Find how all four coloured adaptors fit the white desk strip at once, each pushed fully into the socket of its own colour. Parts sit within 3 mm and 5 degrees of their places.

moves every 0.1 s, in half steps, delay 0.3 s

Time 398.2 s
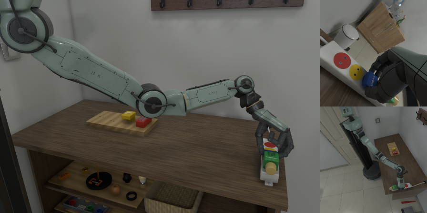C521 R597622446492597476592498460037t519527648i531582650m508583649r486551567e489570447

Rt500499500i500501500m500501500
R499504503
Rt500500499i500501500
R500502500t500499500m500501500
Rt500495500i500504500m500504500r500500501
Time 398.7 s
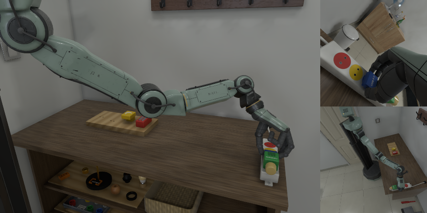C521 R597622446492597476592498460042t518524648i531585651m508586650r486551567e489570447

R501486502t501493500i499509499m500509500r500498506
R499464503t501495500m500509500r501497508
R485448512t501498500i500504499m500504500r501497508
R462446525r500499506
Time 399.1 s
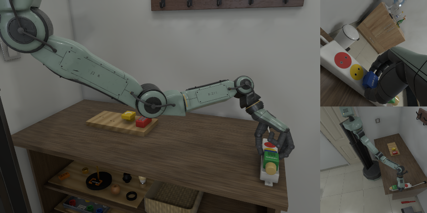C521 R597620447492597476592498460053t519519648i531591650m508592650r486550571e489570447

R443454536502500499500t500497500i500503500m500502500r500500504
R429468543506500498500
R421478546508500497500r500500502
R415484546512502498500
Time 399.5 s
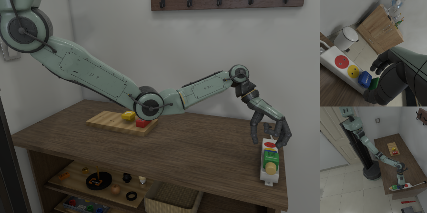C521 R588609453494597477592497460059t519517648i531595650m508595650r487548578e484575449

R410488550514502497500
R408492551516500496500
R408494551516500496500
R410496550516500496500
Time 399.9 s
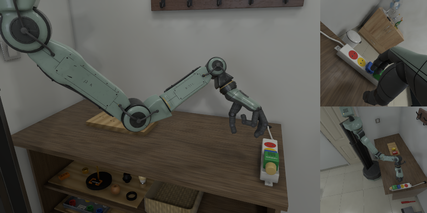C521 R571606462497599485591497460062t519516648i530596650m508597650r487548580e471586451

R410498550518500496500
R409498548518500496500
R409496548516500496500
R408496551516502496500
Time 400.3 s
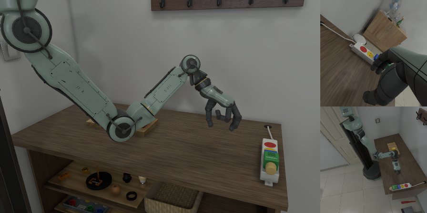C521 R551605474502600498592497460062t519516648i530596650m508597650r487548580e457596451

R408498551516502496500
R410498550518500496500
R410496550518500496500
R410496550516500496500
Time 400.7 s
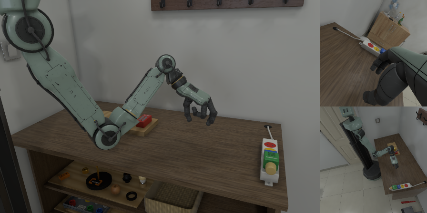C521 R531604486507599510591497459062t519515648i530596650m508597650r487548580e443602451

R410498550516500496500
R410498550517500494500
R408498551517500494500
R408498551518498496500
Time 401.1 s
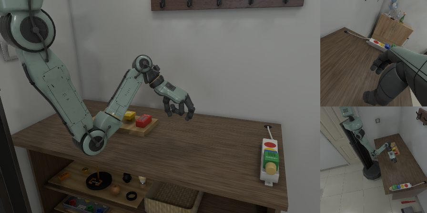C521 R511603497512597522591498459062t519515648i530596650m508597650r487548580e430606448

R410498550518498496500
R411498552518500496500
R411498552518500496500
R410498550516500496500
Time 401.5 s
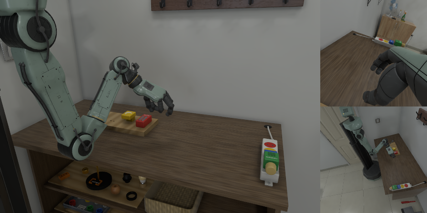C521 R491602509517592534591498459062t519516648i530597650m508597650r487548580e419609444

R411500552515498494500
R411502554513498495500
R415504553510500498500
R426508549506500500500
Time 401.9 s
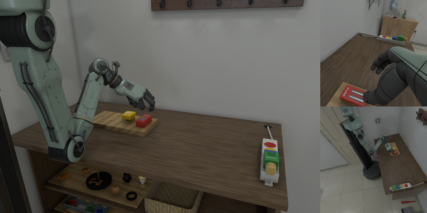C521 R472601520522587545591499458062t519516648i530597650m508597650r487548580e413610441

R443514542504498500500
R465522532
R484522521
R495512508
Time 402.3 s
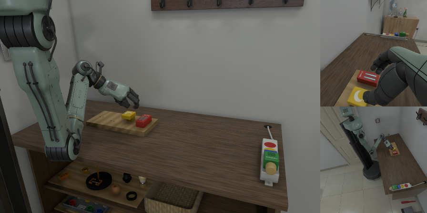C521 R456602531523584549591499458062t519515648i530597650m508597650r487548580e410609444

R499504503
hold
hold
R509520512
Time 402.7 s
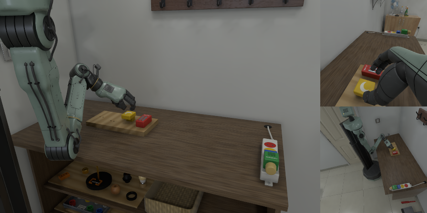C521 R453605534523584550591500459062t519515648i530597650m508597650r487548580e409609444

R515540522500498500500
R514546527
R511542524
R509534520
R507528519t500503500i500498500m500498500
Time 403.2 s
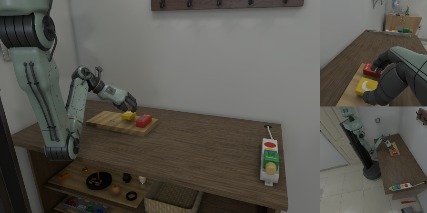C521 R456613538522584550591500460062t519515648i530597650m508597650r487548580e410609444

R506524515t500506500i500495500m500495500
R503516509
R501508504t500504500i500496500m500495500
Rt500504500i500496500m500495500
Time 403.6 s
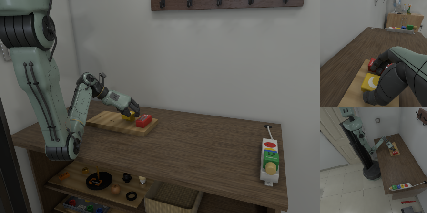C521 R457619542522584550591500460060t519517648i530596650m508596650r487548580e410609444

Ri500496500m500495500
Rt500498500i501500500m501500500
Rt501515498i500494499m500494498r500500498
Rt503532492i499486497m500486495r500500496
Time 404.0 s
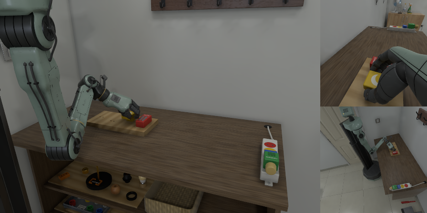C521 R458620543522584550591500460050t519521648i530590650m508590650r487548580e410609444

R500498500t504545486i498479495m499479493
R500492500t504542486i498478495r500500496
R500482500t504543486i498476495m499477493r500500497
R500472500r500500497
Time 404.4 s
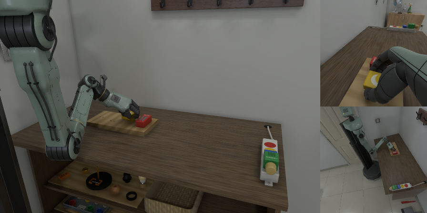C521 R458620543522584550591500460046t520524648i531589649m508589649r487548577e410609444

R500464500r500500497
R500460500t505544485i497478494r500501497
R500460500
R500474500r500501497
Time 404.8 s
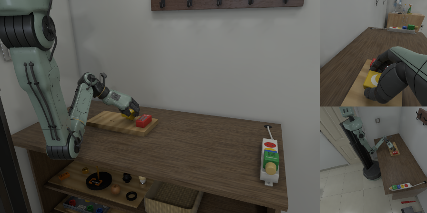C521 R458616543522584550591500460045t519524648i531588650m509588650r487548573e410609447

hold
hold
R509482495r500502498
R521466488
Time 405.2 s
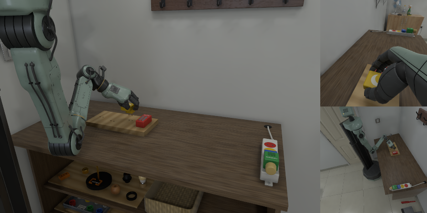C521 R458609543522584550591500460045t519524648i531588650m508588650r487549570e410608450

R544466475
R563478462
R578486452
R585488447
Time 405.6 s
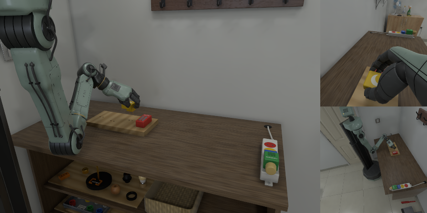C521 R461604541522584550592500460045t519524648i531588650m508588650r487551567e412608451

R587492447500500500500
R589494446
R589496446
R589498446499500498500
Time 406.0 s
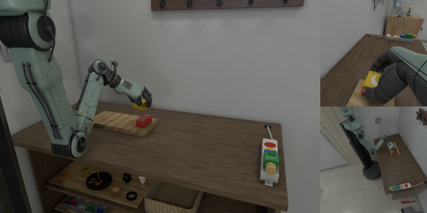C521 R479601530521584550592501460045t519524648i531588650m508588650r487551567e416609446

R589498446
R587498447501500497500
R589498446
R589498446
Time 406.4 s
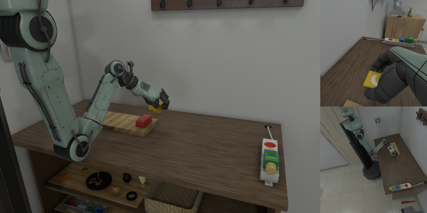C521 R498601518520584550592501461045t519524648i531588650m508588650r487551567e420609443

R589498446500500500500
R589498446
R589498446
R589496448
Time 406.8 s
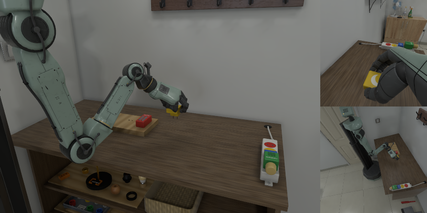C521 R518600506520583551592501462045t519524648i531588650m508588650r487551567e427608442

R589498448
R589498446501500497500
R587498447
R587498447500500500500
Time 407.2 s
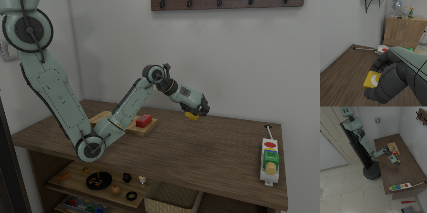C521 R538599494520583551593501462045t519524648i531588650m508588650r487551567e438606441

R589496448
R591498447
R589498448
R588498448499500498500
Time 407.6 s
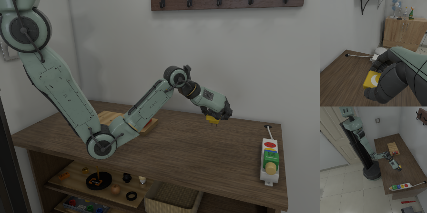C521 R557599482519583552593502463045t519524648i531588650m508588650r487551567e451601439

R589500448
R589504448502500499500
R586510449
R580516451
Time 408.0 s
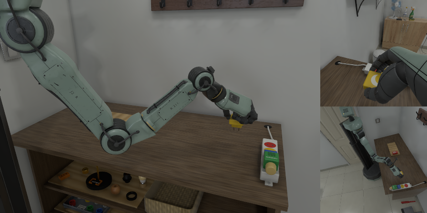C521 R577599470519583552593501464045t519524648i531588650m508588650r487551567e464594435

R566524461
R552532472
R529536487t506544484
R508534497
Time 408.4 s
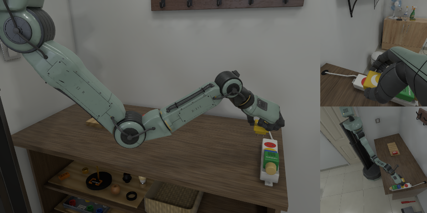C521 R596601459518583553593502464045t519524648i531588650m508588650r487551567e476586431

R499522503
hold
hold
hold
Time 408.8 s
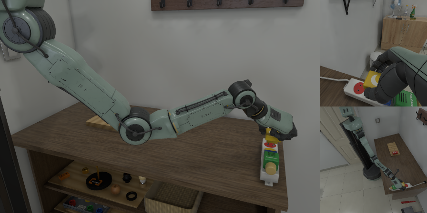C521 R601609455519583553593502464045t520524648i531589650m508588650r487551567e477585430

R499508503499498498500
R499516503
R498518501499498498500
R500514500
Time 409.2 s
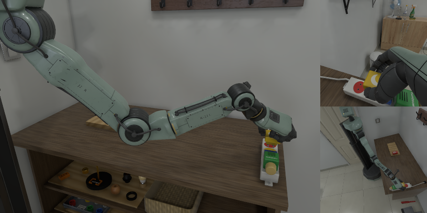C521 R601609456519583553593501464045t520524648i531589650m508588650r487551567e477585430

R500512500
R500512500
R500512500
R501512502
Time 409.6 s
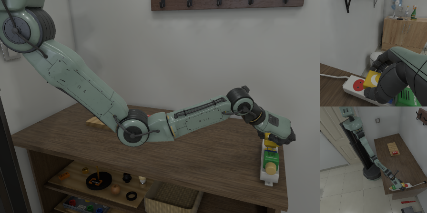C521 R601613456520583553594500465045t520524648i531589650m508588650r487551567e476586430

hold
hold
R501514502
R501522502
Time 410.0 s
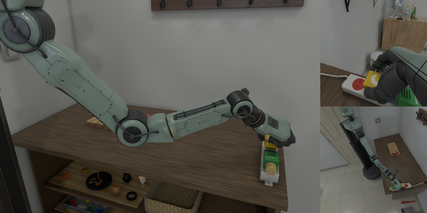C521 R601615456520583553594500465045t521524648i531589650m508588650r487551567e475586430

R501524502
R499524503t503544485i498477494
R499530503
R501536502
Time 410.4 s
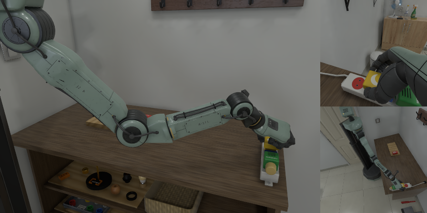C521 R601616456520583553594500465045t521524648i531589650m508588650r487551567e475586430

R501540504
R500538504
hold
R501536504
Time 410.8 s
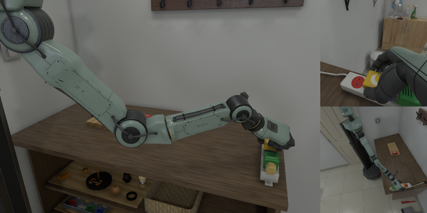C521 R601618456521582553594499465045t521524648i531588650m509587649r487551567e475587429

R501526504
R500516504
R500506504
R501500504
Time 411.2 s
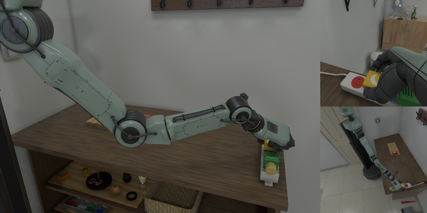C521 R601618456521582553594499465045t522524648i531588650m509588649r487551567e475587429

R501498504
hold
hold
R501502502t502523495i499489498m499489497
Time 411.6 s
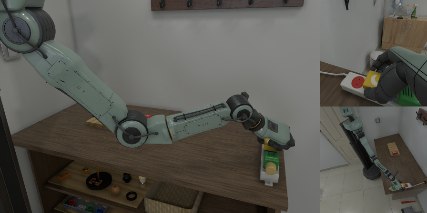C521 R601618456520583552594500465045t520524648i531588650m508588650r487551567e475587430

R501504502t501500500i500500501m500499500
Rt500499500i500501500m500501500
hold
Rt500501500i500501500m500501500
Rt500500499i500501500m500501500
Rt500496500i500505500m500505500r500500501
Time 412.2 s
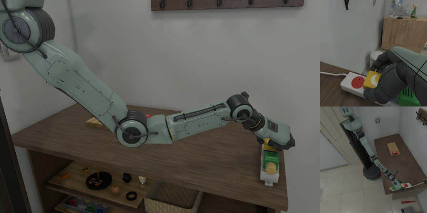C521 R601618456520583552594500465049t520521649i531590650m508589650r487551567e475587430

R498488501t500492500i500509500m500509500r500498506
R495464498
R479448501499498498500t499497500i500503500m500503500r500499506
R454446515499494496500i500499500m500499500r500499506
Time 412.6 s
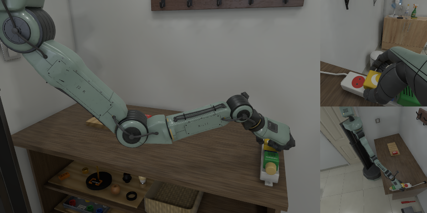C521 R601618456519583553594500465055t520519648i531593650m508593650r487551568e475587430

R435458531495486493500t499505500i500496500m500496500r500499506
R428472537493476488500t500502500i500500499m499500500
R432486536494470483500t501511499i499496499m500496499r500500501
R442492532493468481500t500501500i500499500m500498500r500500501
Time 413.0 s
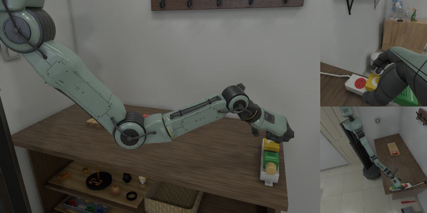C521 R594607458520583552595497468064t519514648i531598650m508597650r487549576e469591431

R448496528493468481500t500504500i500497500
R450498527493466481500t499497501
R452498526493466481500i500499500
R454498526492468479500
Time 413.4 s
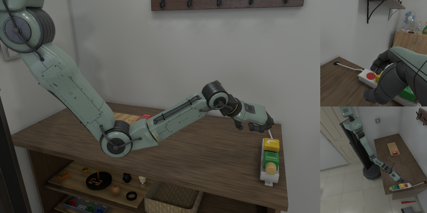C521 R578604466520584551598481493055t520520648i531595650m508594650r487549579e458598430

R454500526493468481500t500499500
R454500526493468481500
R454500526493466481500
R454502526493466481500
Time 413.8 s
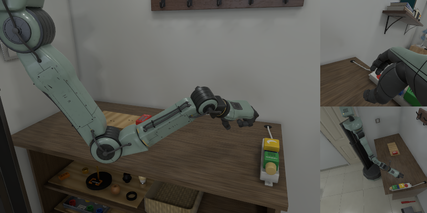C521 R569603471520584551594468515056t519519649i531594650m508594650r487549580e451602429

R454500526493468481500
R454500526493468481500
R455502527493468481500
R455500527493468481500
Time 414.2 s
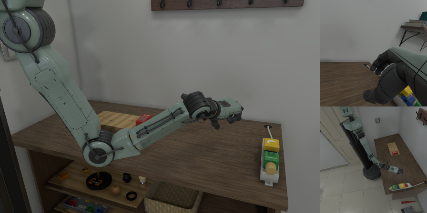C521 R559603477520584550581456540056t519518649i531594650m508594650r487549580e446604429

R454502526491468482500
R454502526491468482500
R454500526494468483500
R454500526494468483500
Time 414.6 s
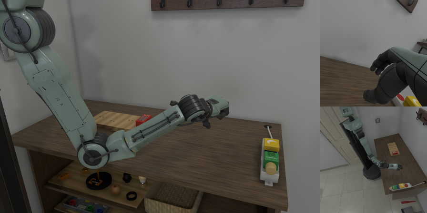C521 R548603483521584550561449560057t519518649i531594650m508594650r487549580e442605429

R455500527491468482500
R455500527491468482500
R454502526493466481500
R454502526493468481500
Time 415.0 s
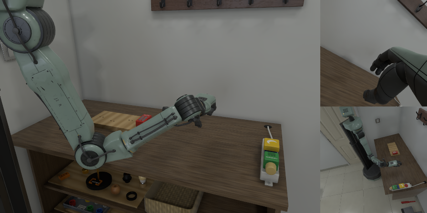C521 R538603489522584550537446575057t519518649i531594650m508594650r487549580e440606430

R454500526491468482500
R454500526491468482500
R456500525491468482500
R455500527491468482500
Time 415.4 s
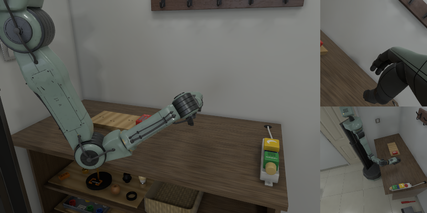C521 R527604495522584550508447585057t519518649i531594650m508594650r487549580e440606431

R455498527493468481500
R454500526494468483500
R456500525492468484500
R454500526491468482500
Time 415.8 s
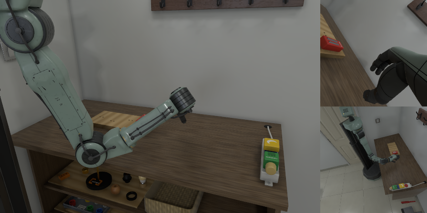C521 R517604501523584550479454587057t519518649i531594650m508594650r487549580e440606433

R454500526491468482500
R454500526493468481500
R454500526493468481500
R454502526491468482500
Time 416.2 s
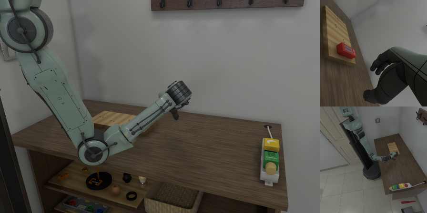C521 R507604506523584550453465581057t519518649i531594650m508594650r487549580e440606436

R455500527491468482500
R455500527491468482500
R451502529493470481500
R443504532495470481500
